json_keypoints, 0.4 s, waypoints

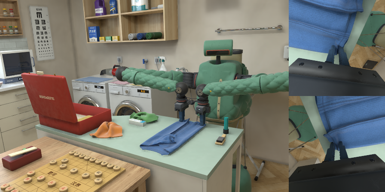R 510 -80 817, 0 0 -100, 100 0 0, 15. L 514 65 817, 0 0 -100, -100 0 0, 14. Base. Camera 1912 638 1375, -79 -57 -24, -58 82 -5
{"right": {"points": [510.2, -80.4, 937.4, 492.4, -80.2, 817.5, 527.4, -80.1, 817.4]}, "left": {"points": [513.7, 65.4, 936.6, 496.4, 64.9, 816.6, 530.7, 64.9, 816.6]}, "base": [0.0, 0.0, 0.000]}

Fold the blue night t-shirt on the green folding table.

{"right": {"points": [513.1, -80.5, 934.8, 497.4, -80.2, 814.8, 529.1, -80.2, 814.9]}, "left": {"points": [517.2, 65.6, 933.7, 502.2, 65.1, 813.7, 532.3, 65.1, 813.8]}, "base": [0.0, -0.1, 0.000]}
